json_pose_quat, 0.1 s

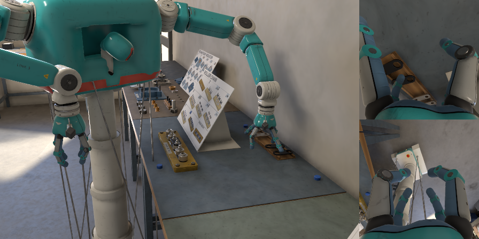R 293 -239 201, -1 0 -100, -90 -43 1, 44, tips 0 -29 123, 29 0 123, 0 29 123, -29 0 123. L 392 474 70, -1 0 -100, -17 -99 1, 93, tips 0 53 123, 94 0 110, 0 -53 123, -96 0 109. Base. Camera 1090 -533 597, -72 60 -34, 64 76 -1
{"right": {"position": [0.293, -0.239, 0.201], "rotation": [0.004, 0.845, -0.535, -0.002], "gripper": 0.044, "thumb": [0.000, -0.029, 0.123], "index": [0.029, 0.000, 0.123], "middle": [0.000, 0.029, 0.123], "ring": [-0.029, 0.000, 0.123]}, "left": {"position": [0.392, 0.474, 0.070], "rotation": [0.002, 0.996, -0.083, -0.005], "gripper": 0.093, "thumb": [0.000, 0.053, 0.123], "index": [0.094, 0.000, 0.110], "middle": [0.000, -0.053, 0.123], "ring": [-0.096, 0.000, 0.109]}, "base": [0.000, 0.000, 0.000]}

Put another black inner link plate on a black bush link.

{"right": {"index": [0.028, 0.000, 0.123]}, "left": {"position": [0.413, 0.524, 0.063], "rotation": [-0.002, 0.987, -0.161, -0.003], "gripper": 0.094, "thumb": [0.000, 0.054, 0.123], "index": [0.097, 0.000, 0.108], "middle": [0.000, -0.054, 0.123], "ring": [-0.096, 0.000, 0.108]}}
